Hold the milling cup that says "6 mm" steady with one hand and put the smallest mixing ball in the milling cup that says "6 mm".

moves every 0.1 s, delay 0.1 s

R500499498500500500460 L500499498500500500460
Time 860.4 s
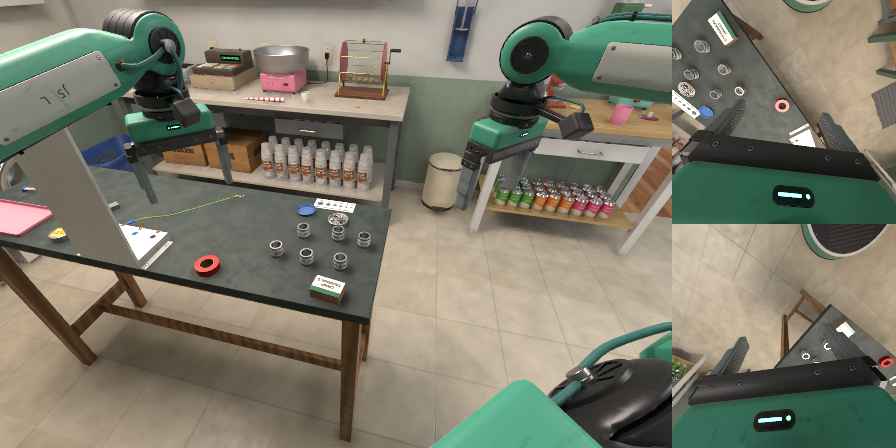C538 R564568363499600500414499450110e635516301 L440568364500600500414500449110e397532284

R502509498500496500460 L505501502503500499460
R506525497500490499460 L512504508506501498460
R510540497500481499500 L519508514509501497470
R512549496500473500500 L524509517511501496500
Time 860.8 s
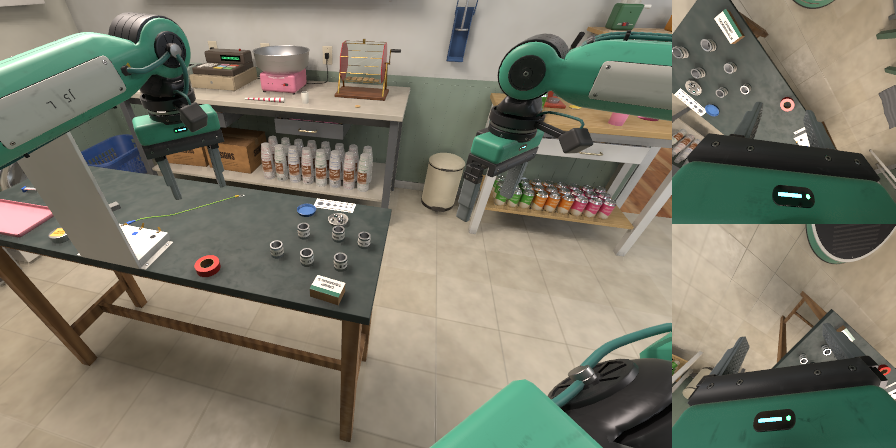C538 R566575363500600500419500442110e636519302 L443570367502600505413504450052e397533284

R511552498500467500500 L525510518513501496500
R508553500500464500460 L525510518513501496500
R497545511500462500460 L525510518513501496500
R483534524501461500478 L526510519513502496500
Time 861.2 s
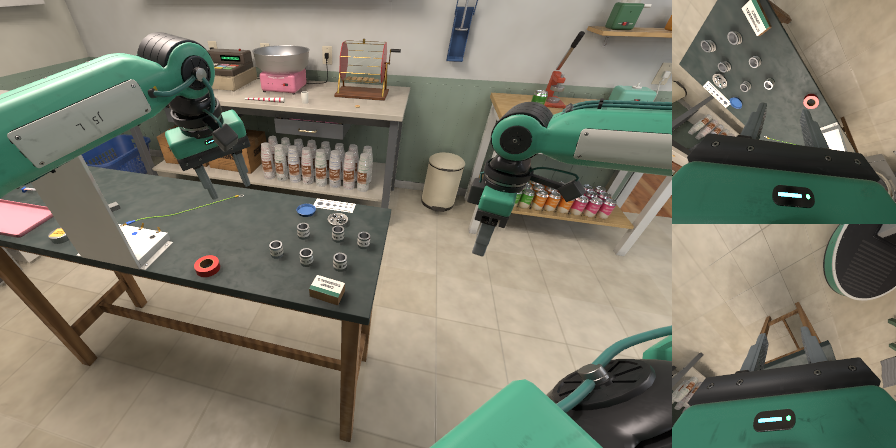C538 R570597363500600499455499411038e639528302 L453574375507597522413517453050e399536286

R474520531501464500500 L523509518512502496500
R474506530501471500500 L519507515510501496500
R474497526501475500500e472590540 L517506511509501497500
R471493527501473499500e459577542 L518506511510501497500
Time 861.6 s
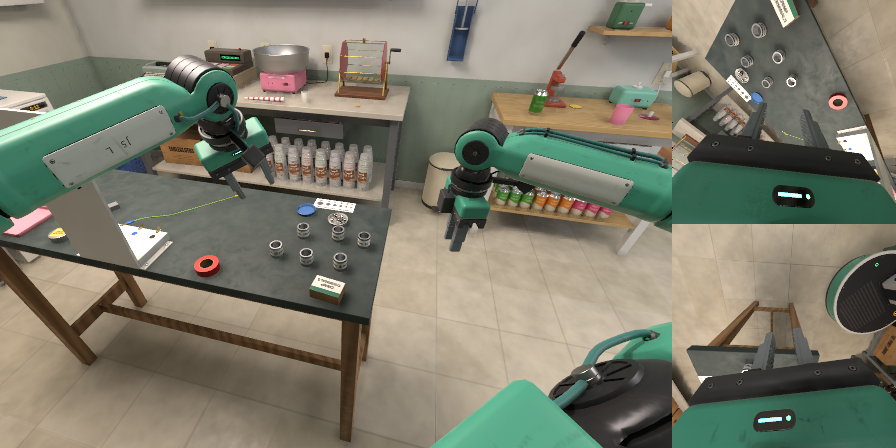C538 R560605375499600500502500400027e636556317 L463578382513592537414529459050e401541287

R465490533501467499500 L521506514511501496500
R460490538501463499500e445537545 L524508517512501496500
R459491539500462500500e451507541 L525509519513501496500
R460490539501461500500e457487537 L526508518513501496500
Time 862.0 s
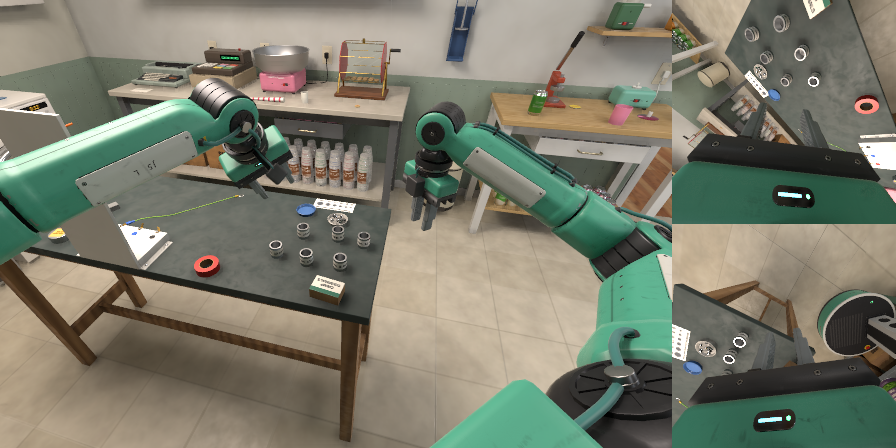C538 R546602389500600499548499412027e617581335 L472582389518584551415539465050e403545289

R461489539501461500500e461477533 L525508517513501496500
R461490539501462500500e461472530 L524508517513501496500
R461490540501461500500e455476529 L526508517513502495500
R461490540501462500500e451485525 L525508517513502495500
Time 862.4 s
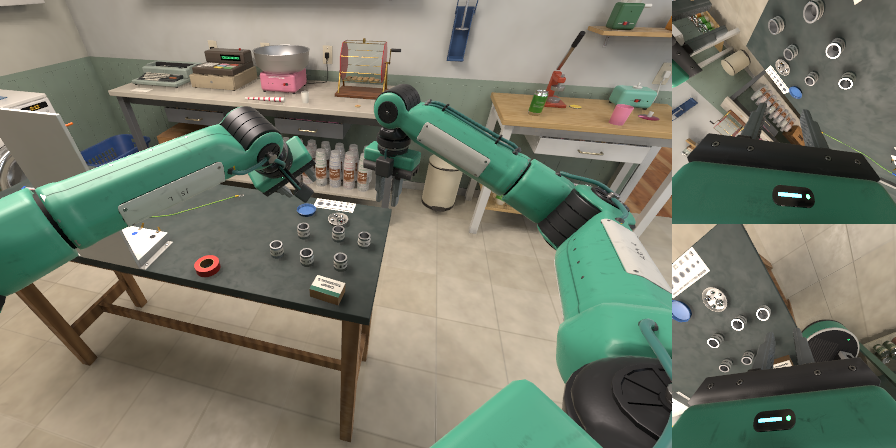C538 R529599406500600499587499452027e600573349 L483585397524573565417549475050e408550292

R461490540501462500500 L525508517513501496500
R462490538501464500500 L524507516513501496500
R463490537501467501500 L523506515512501496500
R468491532501474501500 L518505513510501497500
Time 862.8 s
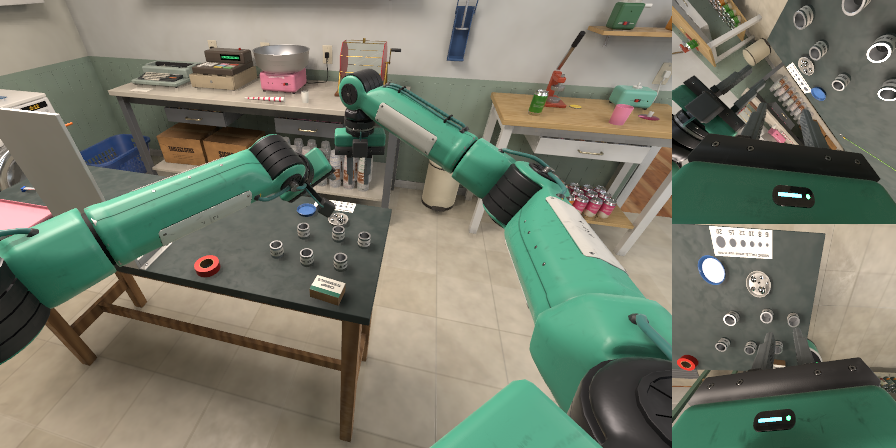C538 R513596423501600499600499503027e579567358 L494589405529558576420558487050e414556294

R476493524501482500500 L514503509508500498500
R485495515502489500500 L509502505505500498500
L505500501503500499500
hold
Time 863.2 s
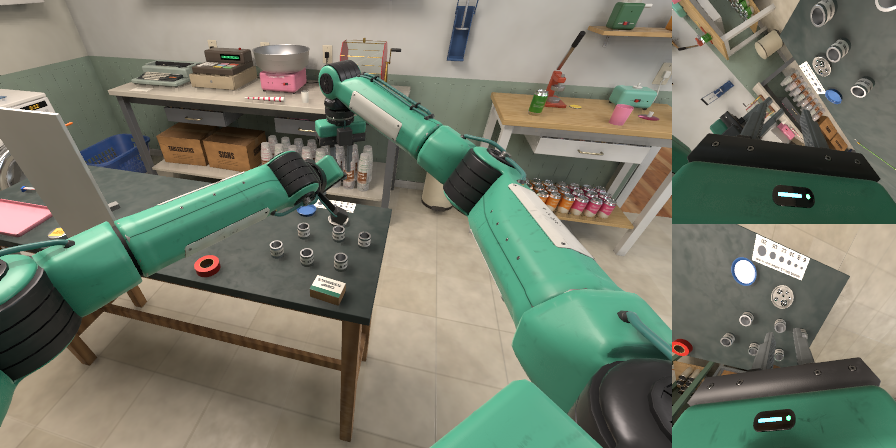C538 R504594432500600500596500527027e562563362 L499591409531550580421561492050e419561295

hold
R500498499500500500500
hold
hold
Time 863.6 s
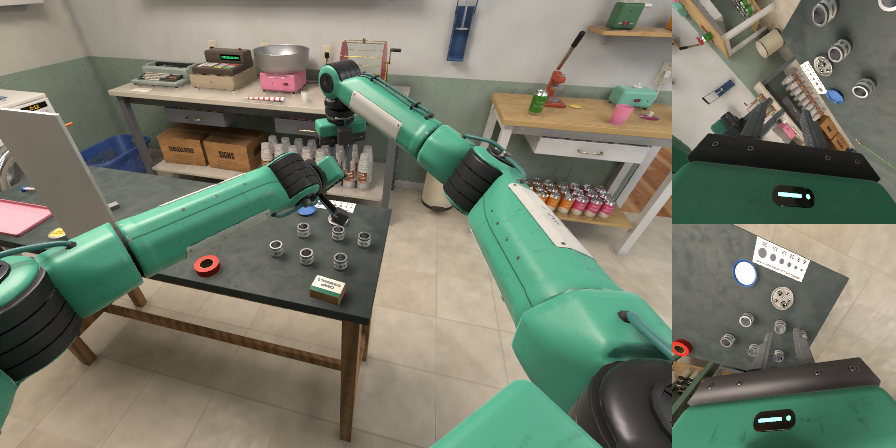C538 R504594432500600500596500527027e562563362 L499591409531550581421561493050e419562295

hold
hold
R501498497 L500497497
R500497497 L499497496
hold
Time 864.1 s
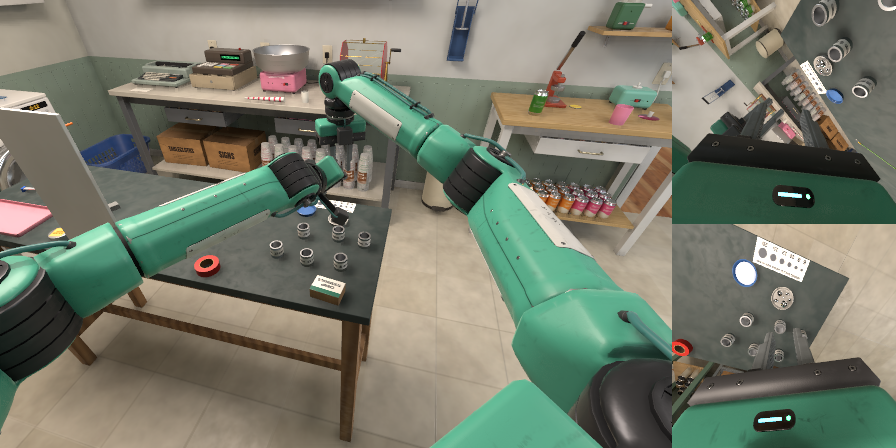C538 R504594432500600500596500527027e562562362 L499591408531550581421561493050e419562295

R499498498
R500499498
hold
R500501498 L500502498
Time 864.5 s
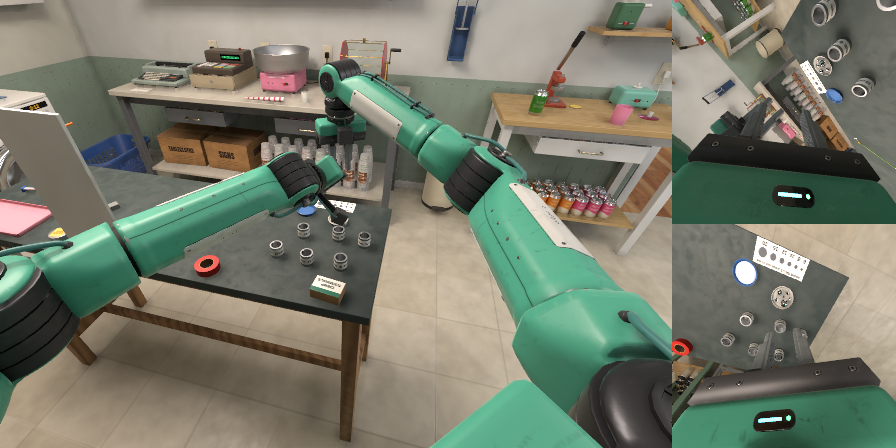C538 R504594432500600500596500527027e562562362 L499591408531550581421561493050e419562295

R500507498e497507500 L500507498e503512501
R500515498e497515500 L500515498e503519501
R500522499e496521500 L500522499e503523501
R499523499e496522500 L500523499e503523501
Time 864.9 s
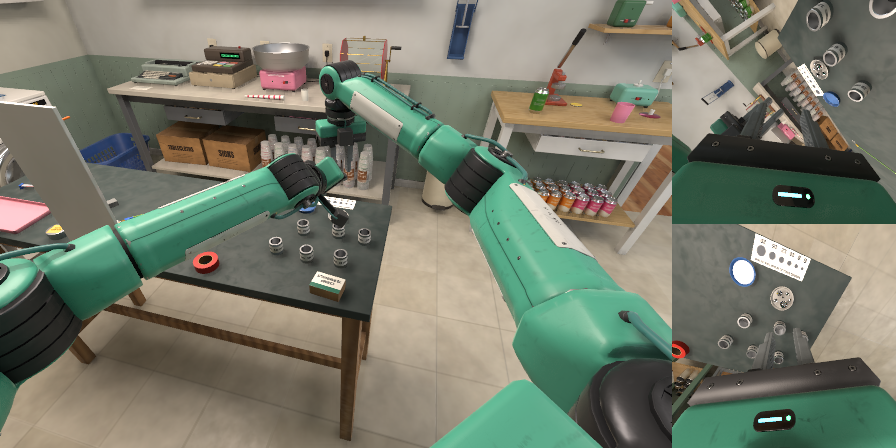C538 R505595432500600500596500527027e562562362 L499591408531550581421561493050e419562295

R499523498e496523500 L500523498e502524501
R500521498e497523500 L500522498e502524500
R500520498e496522500 L499521498e502524501
R500519498e496521500 L499520498e502523501
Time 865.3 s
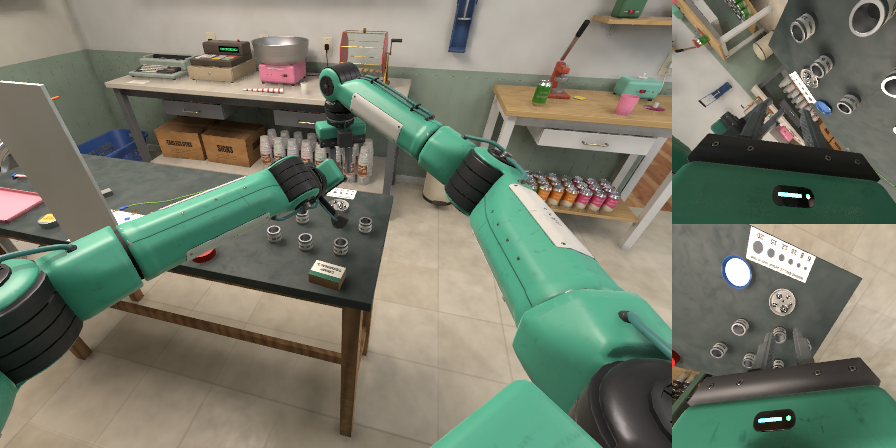C538 R505596432500600500596500527027e562562362 L499592408531550581421561493050e419562295

R499518498e496520500 L499518498e502521501
R500518498e496521500 L500518499e503521501
R500518499e496520500 L500518498e503521501
R500518499e496519500 L500518498e502520501
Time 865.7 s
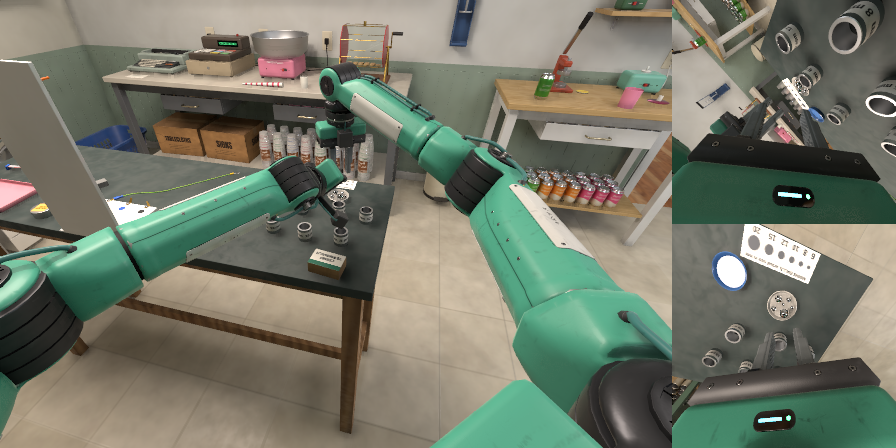C538 R505596432500600500596500527027e562562362 L499593408531550581421561493050e419562295

R499520498e496521500 L499519498e502522501
R500518498e496520500 L499518499e502521501
R500512499e496517501 L500513499e503517501
R500505499 Le503511501
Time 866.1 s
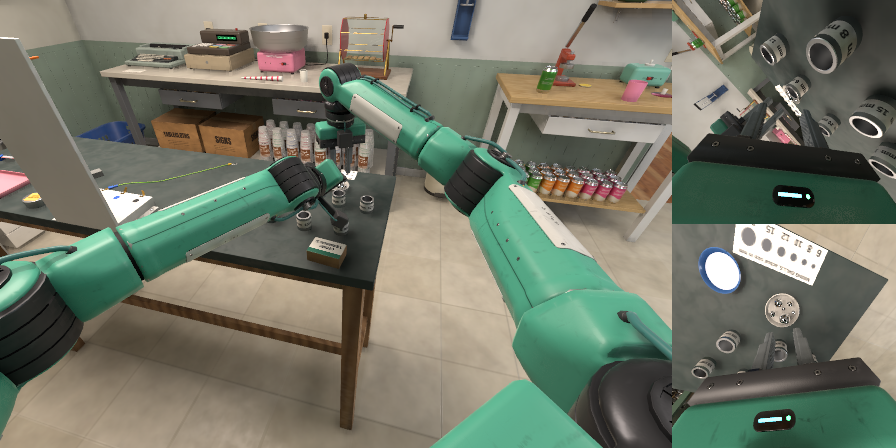C538 R504595432500600500596500527027e562562362 L499592408531550581421561493050e419562295

hold
hold
hold
hold
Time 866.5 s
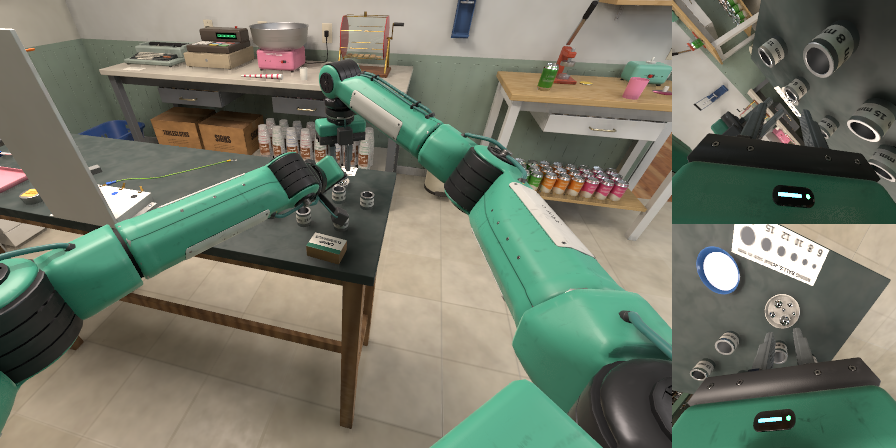C538 R504594432500600500596500527027e562562362 L499591408531550581421561493050e419563296

R501509499500499500500
R501517500
R501519500500499500500
R500515500
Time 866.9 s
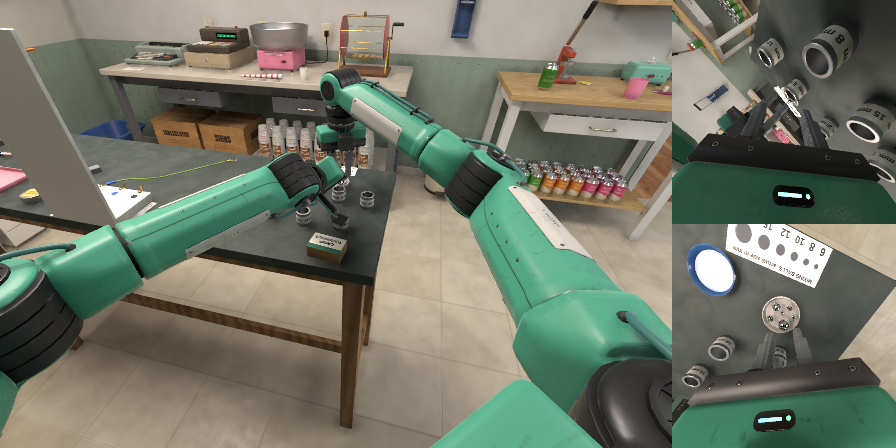C538 R505599432500600500596500528027e562564362 L499591408531550581421561493050e419563295

R500512498
R500510498
hold
R500501499
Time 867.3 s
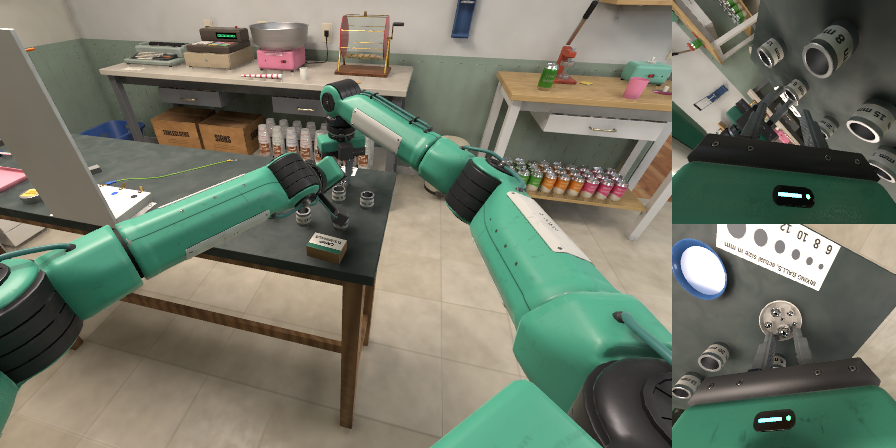C538 R505604432500600500596500528027e563567361 L499591408531550581421561493050e419563295

hold
R500499498500500500487
hold
hold
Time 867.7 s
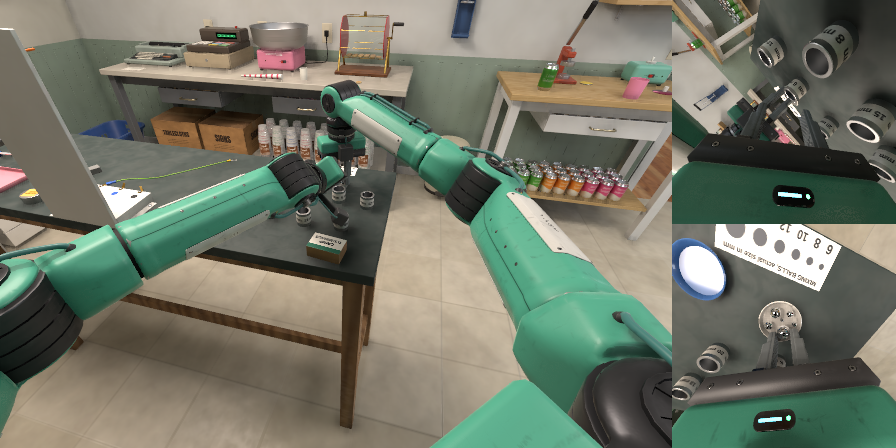C538 R505605432500600500596500528018e563567361 L499591408531550581421561493050e419563295

hold
R499499499500500500495
hold
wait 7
R499488499 L499499498496495491500
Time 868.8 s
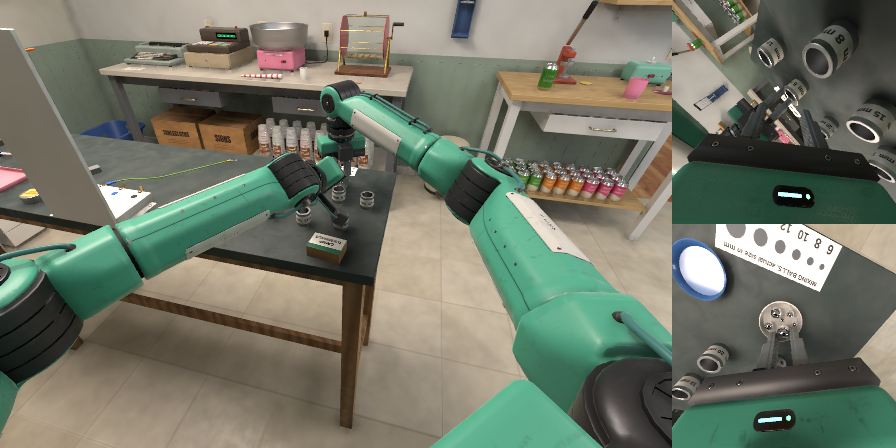C538 R505605432500600500596500528018e563567362 L499591408531550581421561493050e419563296

R497478500501500500500 L499499498492488481500
R486476507504500501500 L499499498488481469500
R475483515507500502500 L501499498485476461500
R467492521509499503500 L500500499484473457500
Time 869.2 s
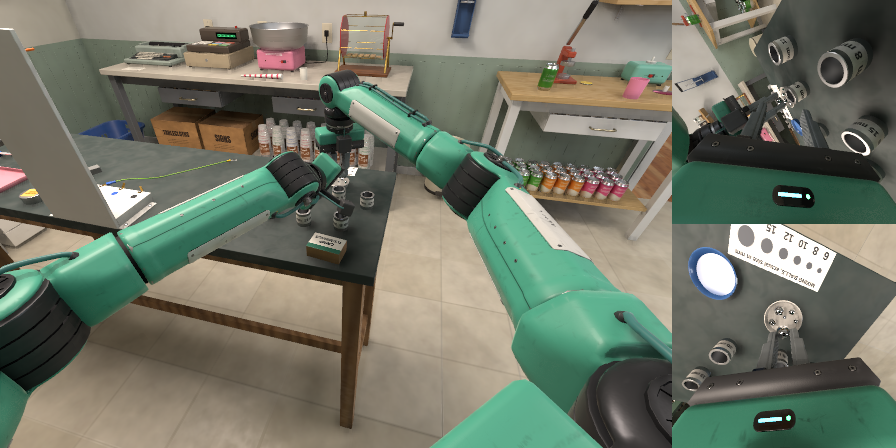C538 R503598434499600502596500528018e560564362 L499591408532550580441577475050e419568295

R464497523511499503500 L499500499483472456500
R465500523511500503500 L500500498483472456500
R467500521510500503500 L500499498484472456500e509518498
R472501517509500503500 L500499499484472456500e503506499
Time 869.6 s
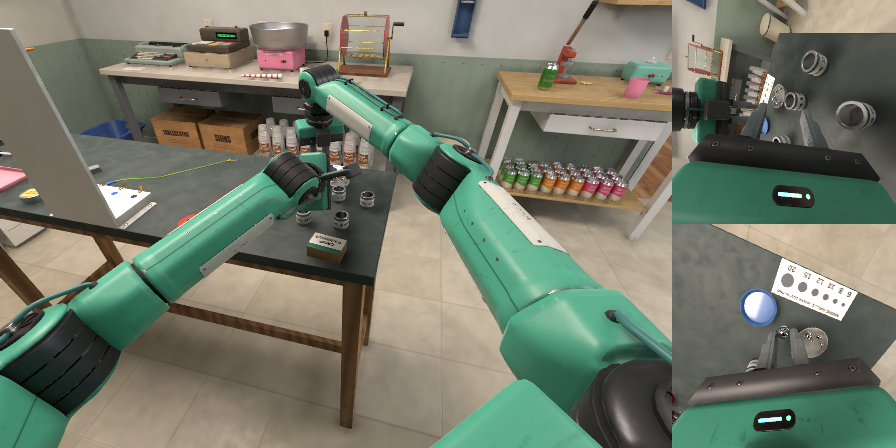C538 R489597443495599514596500529018e547561362 L499591408532551580511582444050e424581294

R478503513508500503500 L499498499484472456500e501501500
R486508508 L500498498483473456500e502500501
R493512504503500501500 L500499498483474457500e500499500
R497514500 L499499499487478466500e502499501
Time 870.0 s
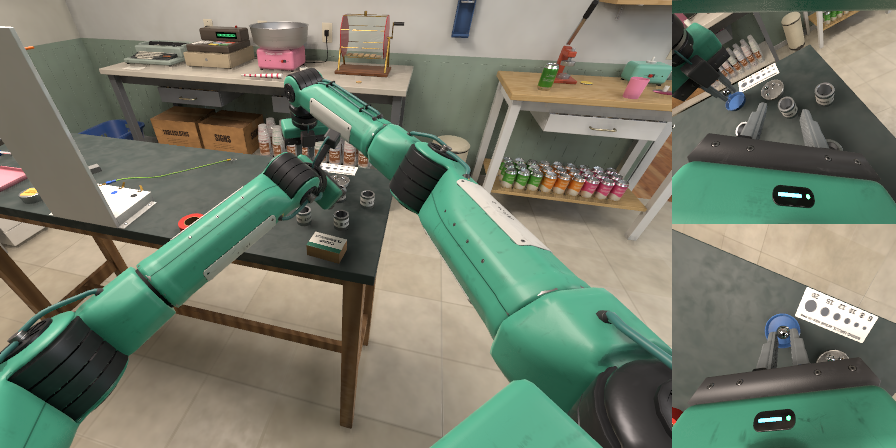C538 R480599450492597524596501529018e538560361 L499591408532550581575539446050e425582294

R499513499 L499499499491484476500e500498500
R500508498 L501498498495492487500
R500502498500500500510
R500499498500500500508
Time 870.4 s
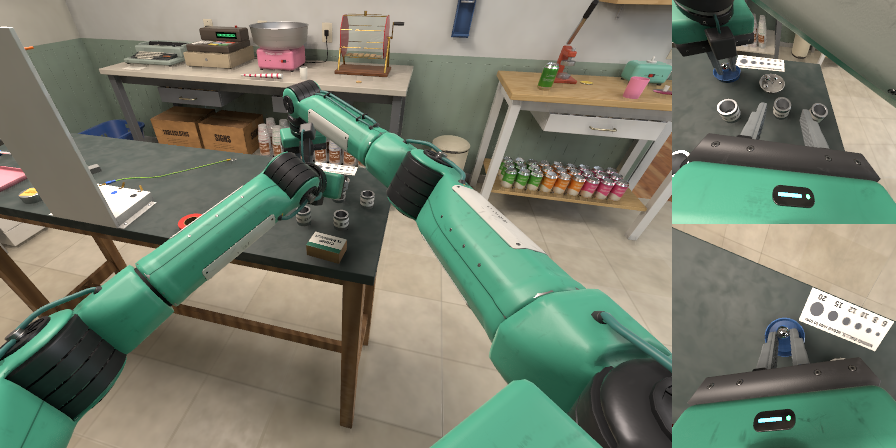C538 R479604450492596525596501529018e538563361 L499590408531550581593501463050e424581294

R500498498
hold
L499499499
hold
hold
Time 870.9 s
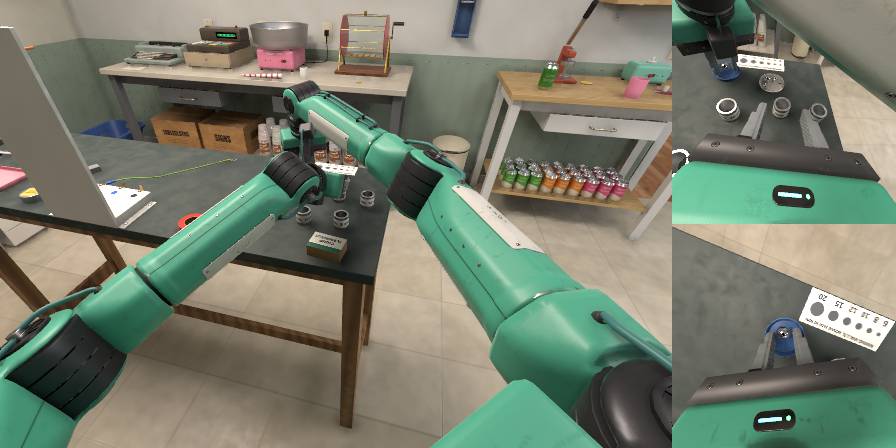C538 R479605451492596525596501529026e537563361 L499590408532550581593500463050e424581294

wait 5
R500498498
hold
hold
R501488497 L501503501
R504479495499500500500 L503507505
R515479489496502499500 L504509506
R528488483492505498500 L504509506
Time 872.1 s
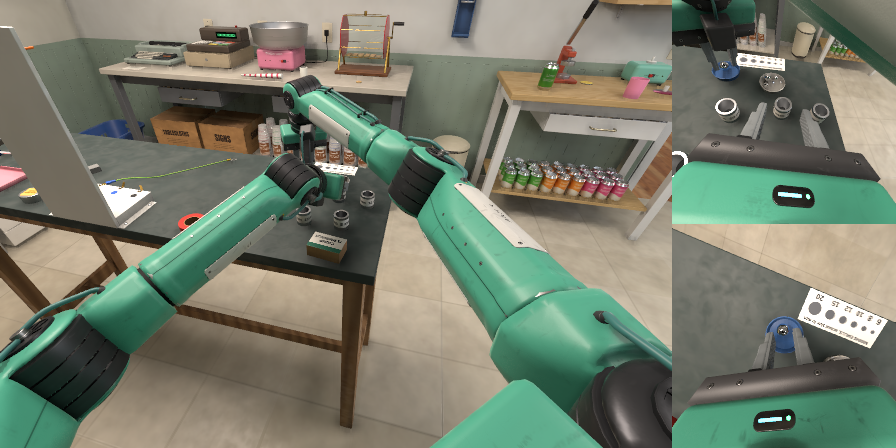C538 R479600450492597525596501529026e538562361 L500592410532550581593500463050e426581294

R535494479490507497500e523498503 L503509506
R537497478489507497482 L502509507
R535497478489506497500 L502508507500499499500
R531499480490505498500 L503508506
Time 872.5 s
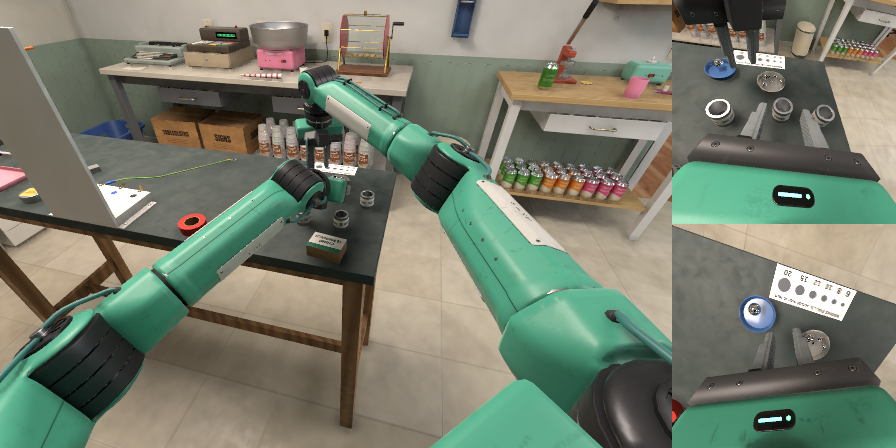C538 R492597443497599513598501521026e549561362 L501597413532550580593500463050e429582294

R525501483492505498500 L503508506
R519505487494504498500 L502509506
R510510492496502499500 L503508506
R504512496 L501508505
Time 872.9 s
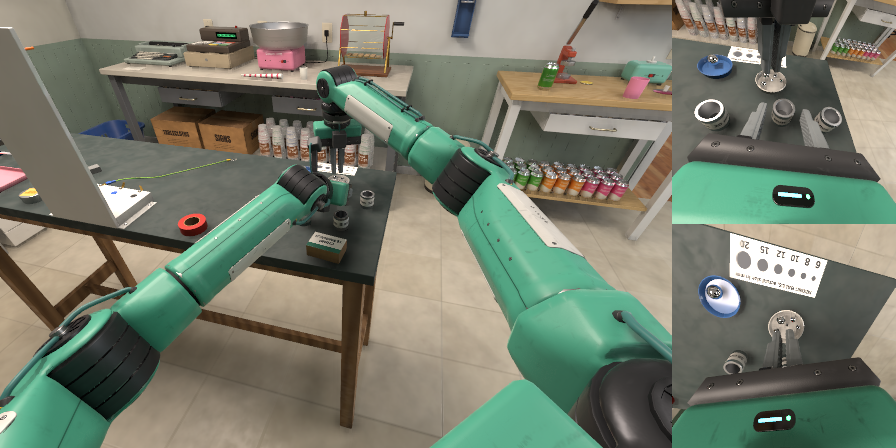C538 R503598436500600502599500514006e558563362 L502601416531550581593500464050e434583295

R501508498 L501504502
hold
hold
hold
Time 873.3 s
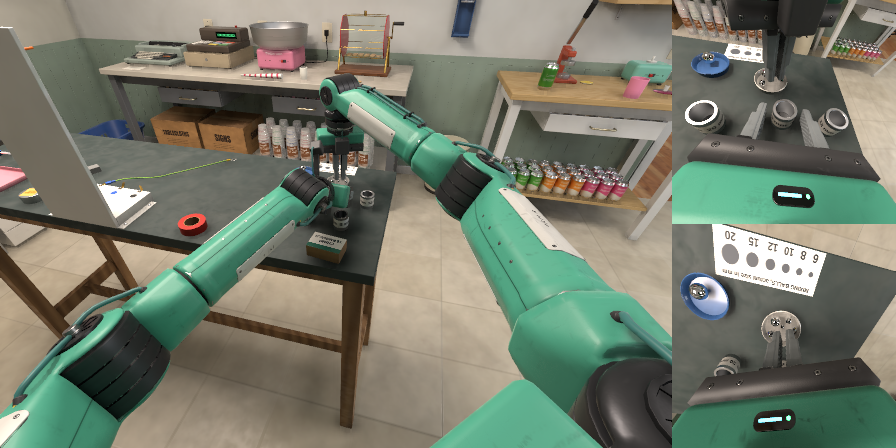C538 R504602436500600500599500513006e559565362 L503603418531550581593500464050e436583295

L500499499500500500475
hold
hold
hold
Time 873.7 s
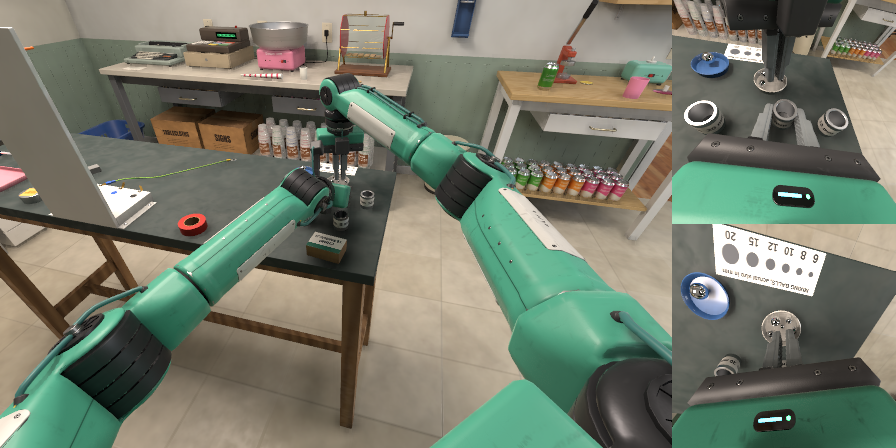C538 R504602436500600500599500513006e558565362 L503603418531550581593500464032e437583295

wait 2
R499500499 L499498498501500500490
R499502499
R499503499
R500503499
R500503499
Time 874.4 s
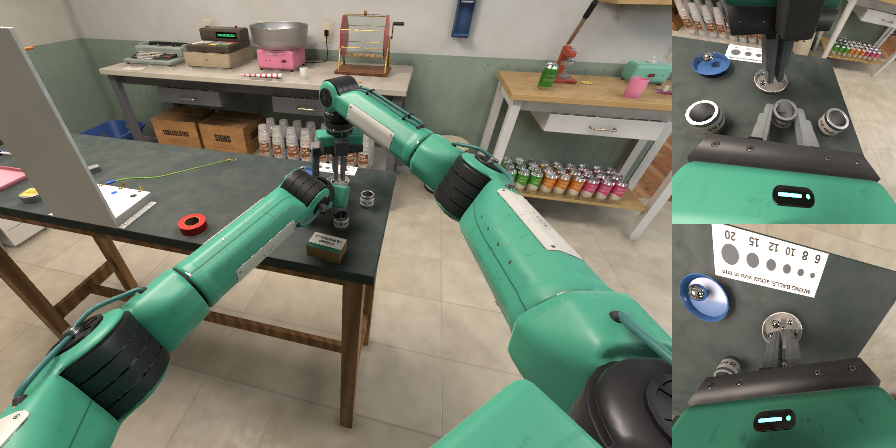C538 R504603436500600500599500513006e558566362 L503603418531550581593500464032e436583295

R500504498
R500504498
R500504498
R500503499
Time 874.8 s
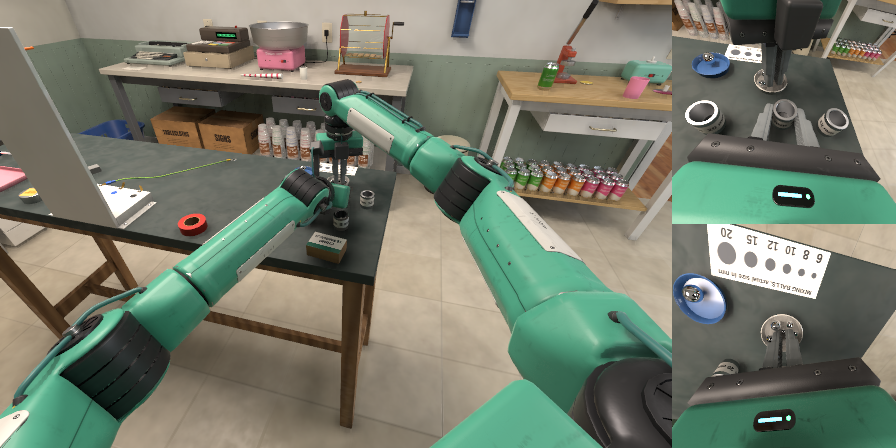C538 R504605436500600500599500513006e558567362 L503603418531550581593500464032e436583295

hold
hold
R499498498501500499493
hold
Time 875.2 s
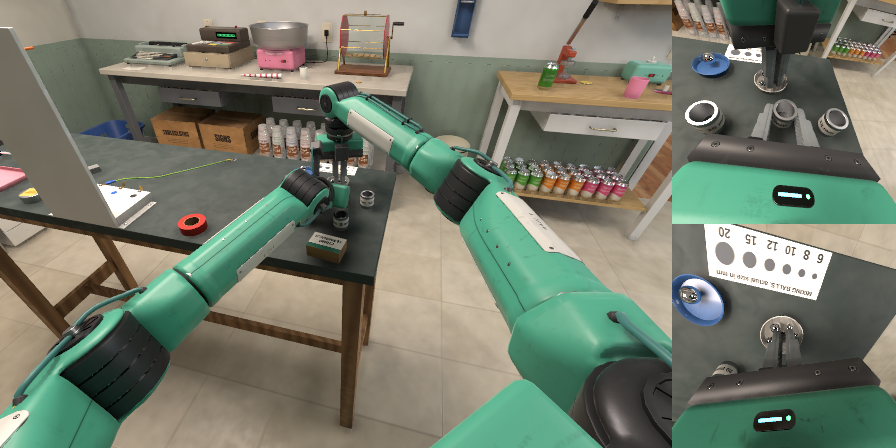C538 R504606436500600500599500513006e558567362 L503603418531550581593500464032e436583295

R500498498500500500500
hold
hold
hold
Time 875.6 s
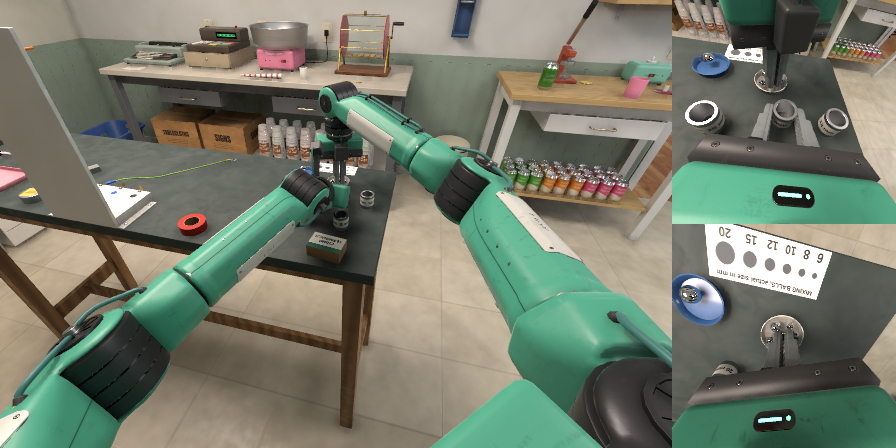C538 R504606436500600500599500513003e558567362 L503603418531550581593500464032e436583295

R500491498
R500482498
R500473496497497499500
R500471491494493498500
R499478475491489497500e495489501
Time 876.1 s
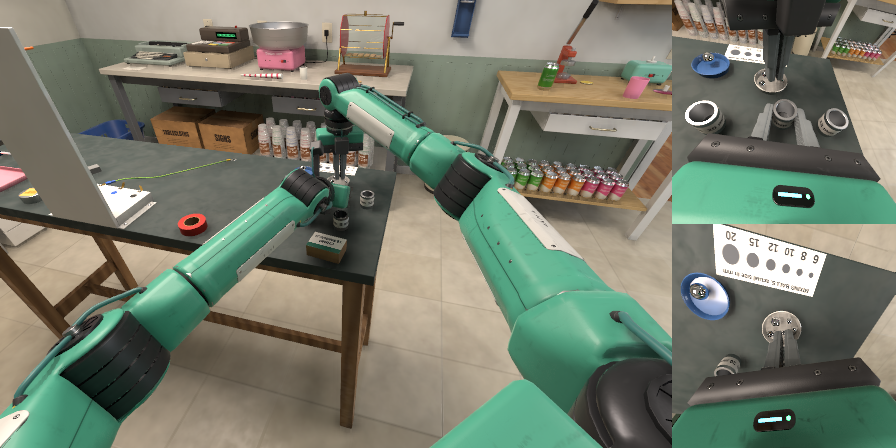C538 R504600436501600498599500515003e557564362 L503603418531550581593500464032e436583295

R500487459489488497500e511493500
R502495454489488497500e518492500
R502499461490490497500e514491499
R500505473492493498500e506493500
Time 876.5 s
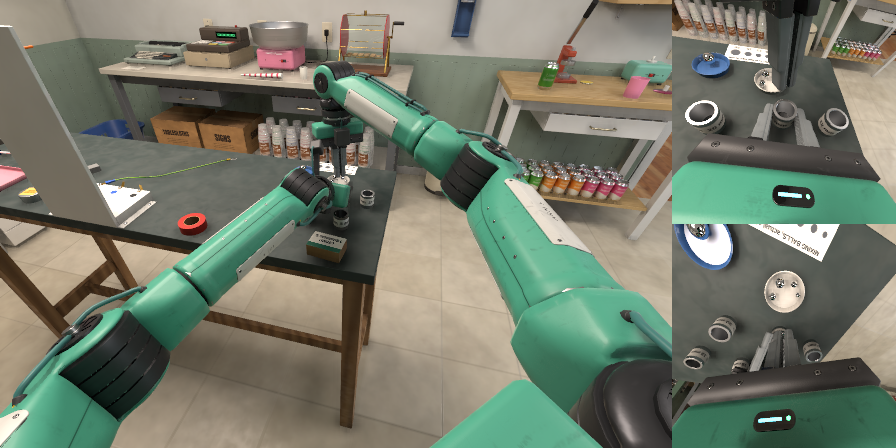C538 R504594423506599486595499531003e561560362 L503603418531550581593500464032e436583295

R499509485494495499500e498498501
R500506494
R500502497
R500500498500500500500
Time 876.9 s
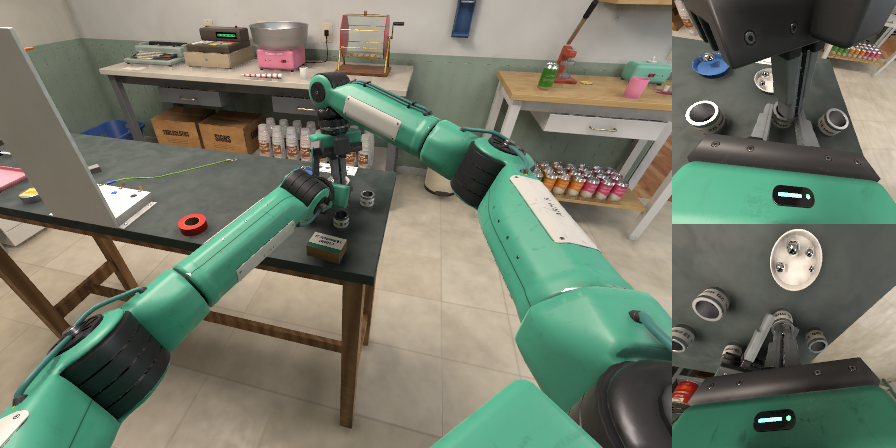C538 R504597416509597478592500538003e564559362 L503603418531550581593500464032e436583295

hold
hold
R500498499
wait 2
R500499498500500500510
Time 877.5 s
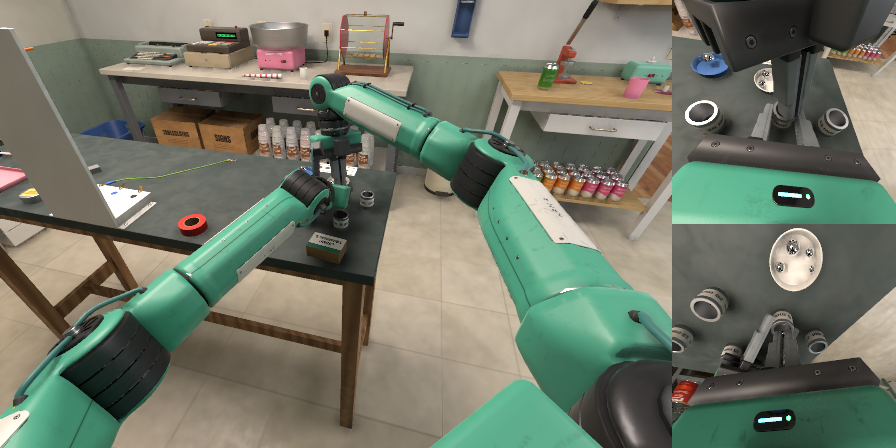C538 R504598416509597478592500538003e564559362 L503603418531550581593500464032e436583295

R500499498500500500509
hold
hold
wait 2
R498488501e494490501
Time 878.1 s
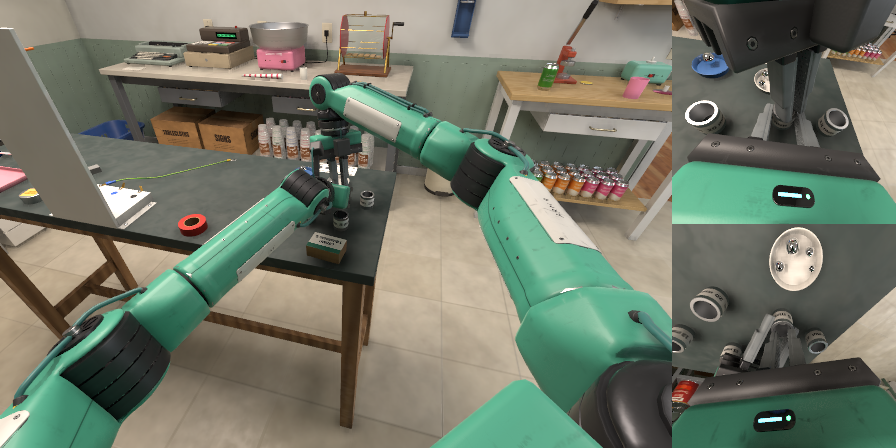C538 R504598416509597478592500538012e564559362 L503603418531550581593500464032e436583295

R495480505501500500500e489481501 L500499498500500500518e502499500
R487482514506501502500e483483501 Le502498501
R480493524511502504513 L498497496
R477499530513503505500 L494488487
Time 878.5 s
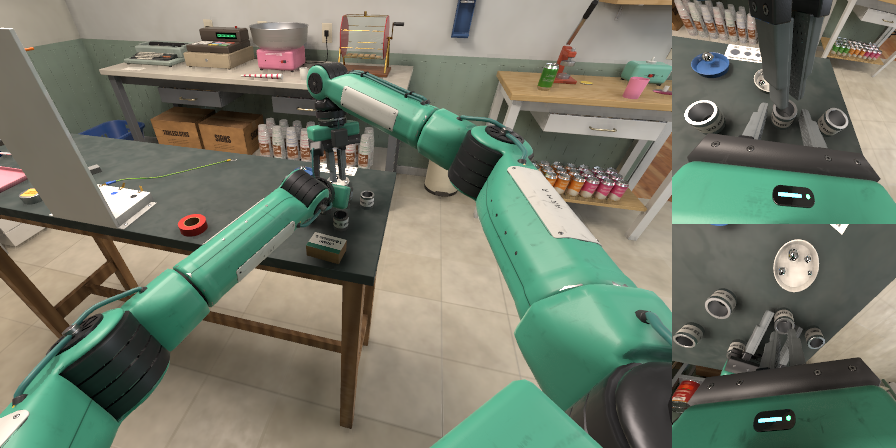C538 R502592419508598481593500538012e560553362 L503603418531550581593500464050e436582295

R475501532513503505500 L490479474
R473501532514503505500 L485471463
R473501532514502505500 L483470457
R475501533514502505500 L483472456
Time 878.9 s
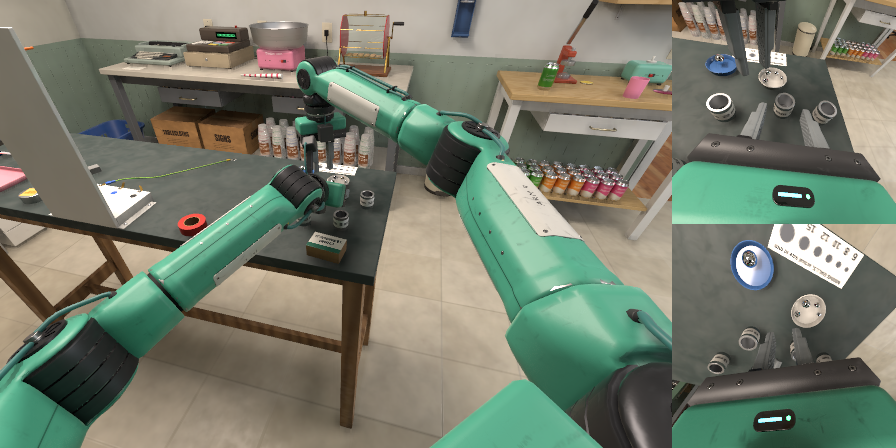C538 R492593432501600498594500534025e551552362 L499596409531550581593500464050e425583293

R476502532514503505500 L484475458
R478505528513503505500 L486479465
R482508523511502504500 L490484473
R489512515508501503500 L495492485
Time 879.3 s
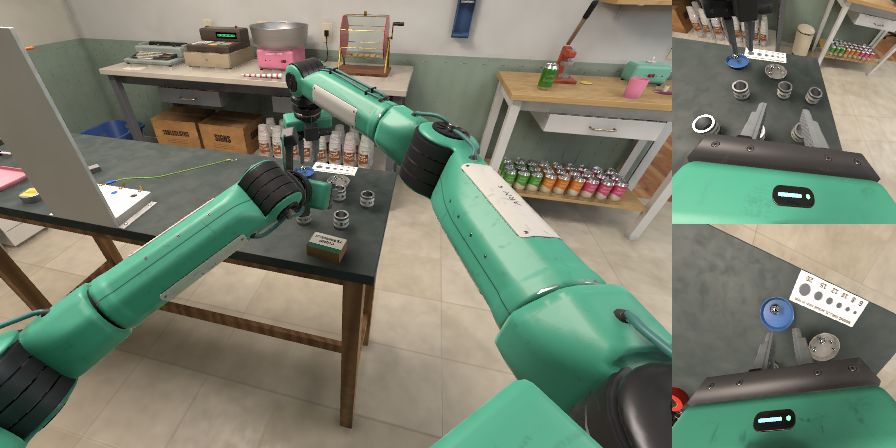C538 R482594446494598516595500530025e540552362 L493586393531549581593500464050e410584289

R494514508506501502500e496506499
R498509502
hold
hold
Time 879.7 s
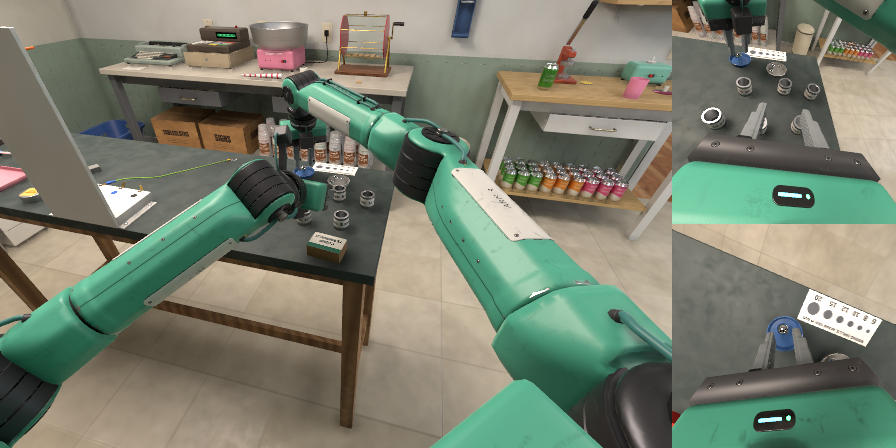C538 R479599451492597525596500529025e538554361 L492584389531550581593500464050e407584287

hold
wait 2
R500499498
R500502498
R500508499
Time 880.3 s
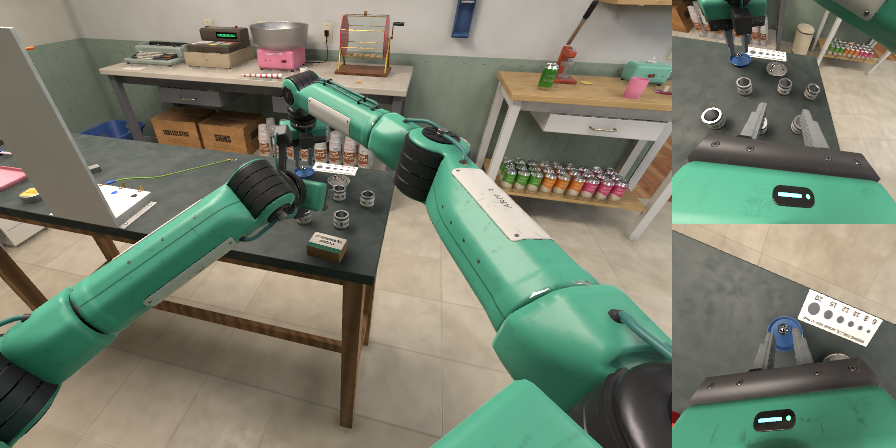C538 R479599451492597525596501529025e538554362 L492584389531550581593500464050e407584288

R500511499
R500511498
R500508498
hold
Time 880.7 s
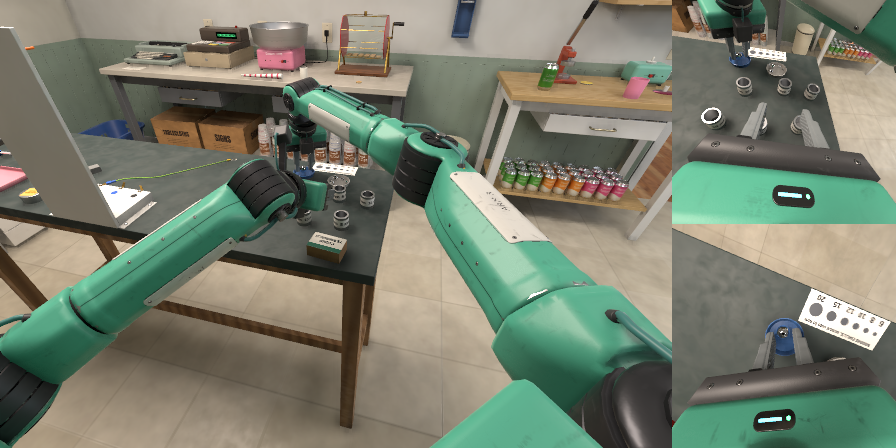C538 R479603451492597525596501529025e538556362 L492584389531550581593500464050e407584288

R500499498
hold
R500498498500500500488
hold
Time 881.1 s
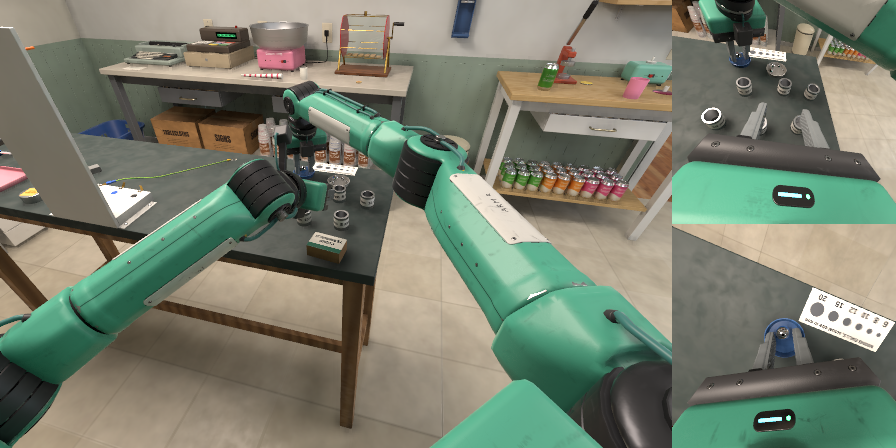C538 R479605451492597525596501529025e539557362 L492584389531550581593500464050e407584288

R500499498
hold
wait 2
R501487497
R504476496
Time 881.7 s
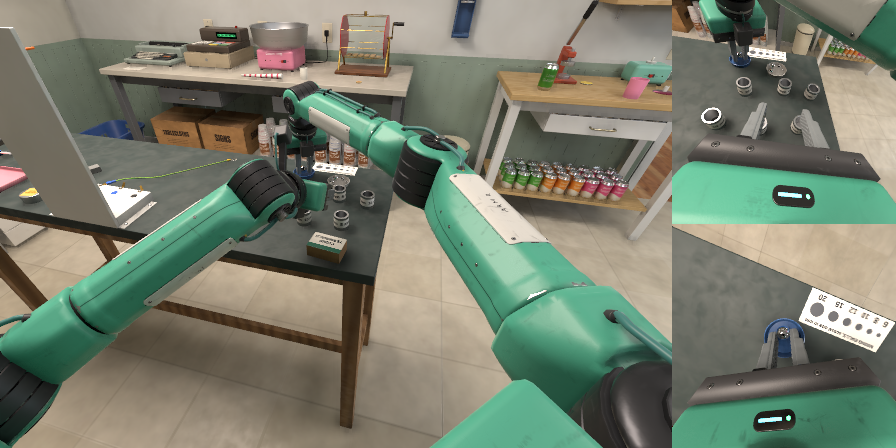C538 R479605451492597524596501529018e538557362 L492584389531550581593500464050e407584288

R515475488496500499500
R527484479492500498500 L500498498
R535491474490500497500
R537496473490500497500
